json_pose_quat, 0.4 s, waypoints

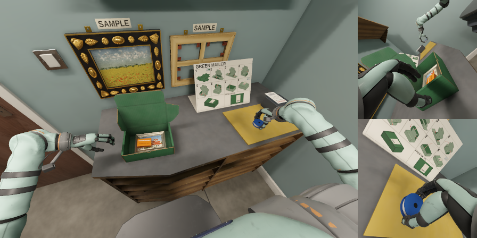R 353 -543 115, 0 0 -100, 92 -40 0, 46, tips 13 8 104, 18 67 105, 4 66 105. L 436 176 114, 5 -44 -90, -9 89 -44, 44, tips 13 -11 105, 18 -67 105, 4 -68 105. Base. Head -18 44. Camera 106 -26 567, 64 -22 -74, -31 -95 2
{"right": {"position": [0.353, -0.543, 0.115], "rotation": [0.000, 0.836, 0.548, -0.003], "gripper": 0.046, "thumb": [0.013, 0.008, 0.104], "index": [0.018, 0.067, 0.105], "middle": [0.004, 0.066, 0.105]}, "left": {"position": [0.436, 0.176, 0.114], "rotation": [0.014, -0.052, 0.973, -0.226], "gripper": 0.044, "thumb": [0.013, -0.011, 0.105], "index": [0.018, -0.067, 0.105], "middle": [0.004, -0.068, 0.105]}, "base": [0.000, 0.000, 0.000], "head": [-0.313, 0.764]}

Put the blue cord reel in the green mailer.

{"right": {"position": [0.387, -0.398, 0.119], "rotation": [-0.006, 0.785, 0.620, -0.005], "gripper": 0.031, "thumb": [0.014, 0.019, 0.104], "index": [0.018, 0.060, 0.104], "middle": [0.004, 0.061, 0.104]}, "left": {"position": [0.436, 0.175, 0.114]}}
